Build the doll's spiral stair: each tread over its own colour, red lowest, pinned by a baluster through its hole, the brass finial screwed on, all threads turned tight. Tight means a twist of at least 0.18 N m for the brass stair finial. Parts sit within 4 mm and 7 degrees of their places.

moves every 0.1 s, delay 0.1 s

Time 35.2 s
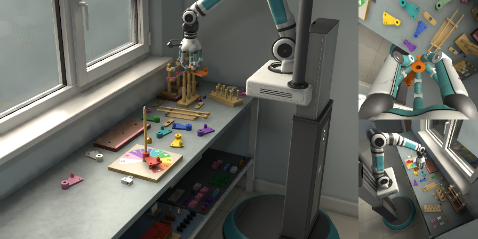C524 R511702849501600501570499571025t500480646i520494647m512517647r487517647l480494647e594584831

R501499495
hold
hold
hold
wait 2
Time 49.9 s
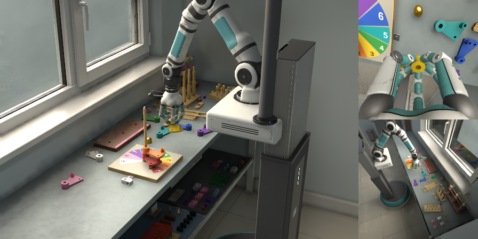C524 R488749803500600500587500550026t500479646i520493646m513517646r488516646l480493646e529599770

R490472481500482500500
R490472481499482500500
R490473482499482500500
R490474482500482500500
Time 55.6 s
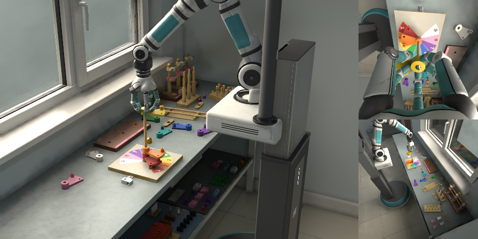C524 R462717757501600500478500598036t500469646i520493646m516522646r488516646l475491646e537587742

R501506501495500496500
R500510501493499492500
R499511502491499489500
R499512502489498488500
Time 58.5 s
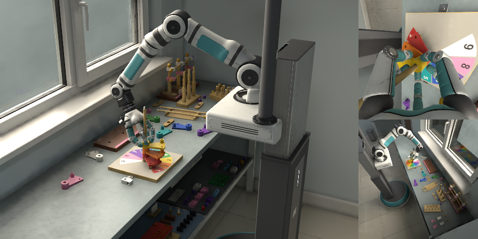C524 R461757758542584466485544589040t500467646i521492646m517523646r486517645l473491646e497626759

R501498501i513496500m505506500r491515501l492498500
R501491501t500497500i512497500r493512501
R500483502t500501500r496506500
R494477506
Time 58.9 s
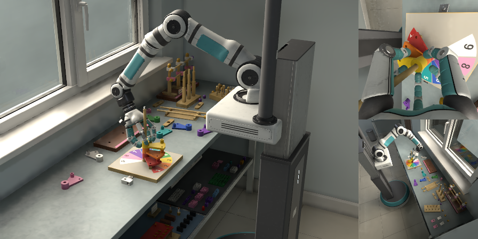C524 R461755758542584466485544589059t500460646i534488646m522529646r479530646l465489646e498624759

R487475512t500502500m500501500
R483478516
R482481519
R488488530501500501500
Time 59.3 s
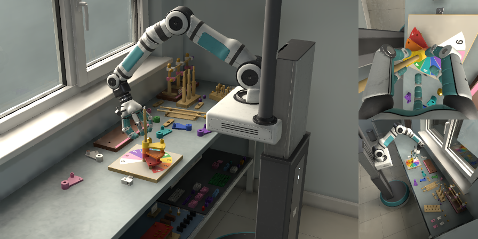C524 R455745763542584466485544589059t500463646i536488646m522530646r478530646l464488646e499624761

R496495541502499503500
R503501549502498506500
R507504552503496507500
R509507553503494508500
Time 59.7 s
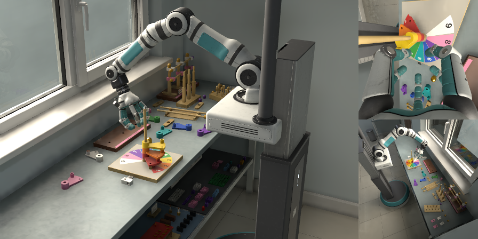C524 R453744782538587468481541589059t500463646i536488646m522530646r478530646l464488646e502625769

R510508552503492509500
R511509553503491510500
R511509552503490510500
R511509552503489510500
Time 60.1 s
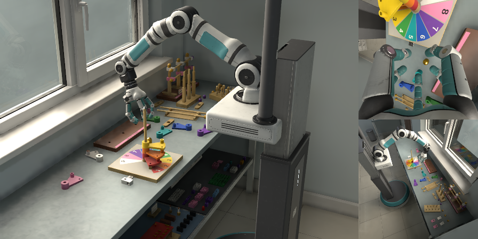C524 R456747802530592475467535588059t500463646i536488646m522530646r478530646l464488646e505626776

R511510552503487510500
R511510552504487510500
R512511551504487510500
R512512550504487509500
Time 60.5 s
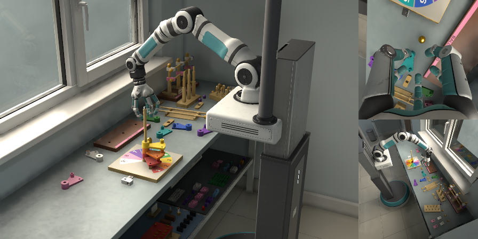C524 R461753828518597485445523580059t500463646i536488646m522530646r478530646l464488646e511629787

R512512551505487509500
R511513551505488508500
R511514549505489507500
R511516546505490507500
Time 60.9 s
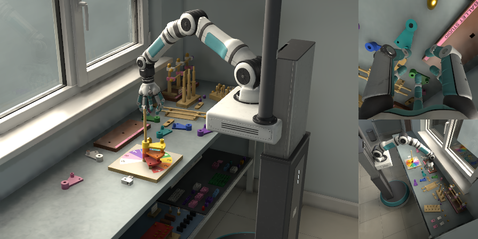C524 R465759851508599493428511569059t500463646i536488646m522530646r478530646l464488646e516636797

R510517542504491506500
R508517534503494504500
R506516524503496503500
R504512513502497502500
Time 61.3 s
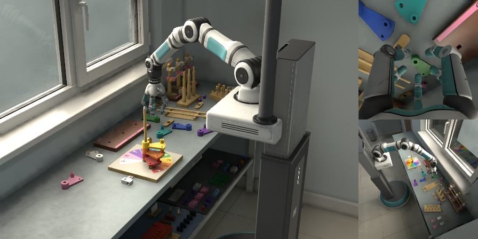C524 R469767868501600498420502560059t500463646i536488646m522530646r478530646l464488646e519646803

R502508505
R501504501
R500501500501500500500
hold
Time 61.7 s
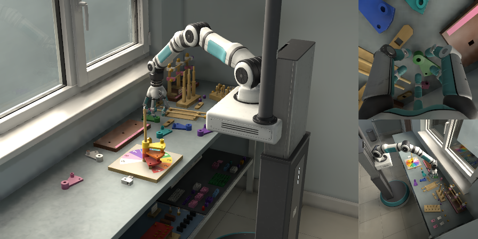C524 R469770871500600499419500559059t500463646i536488646m522530646r478530646l464488646e519649804

hold
hold
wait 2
R500498498
hold
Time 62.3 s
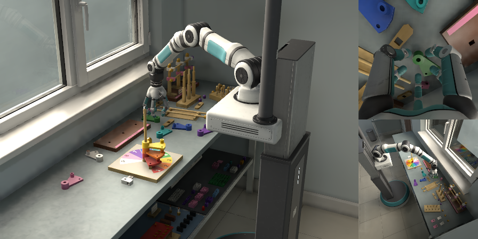C524 R469771871500600500419500559059t500463646i536488646m522530646r478530646l464488646e519649804

hold
hold
R501503500500499500500t500503500i498501500m498497500r502498500l503501500
R501507500t500506500i494502500m496495500r504495500l506502500
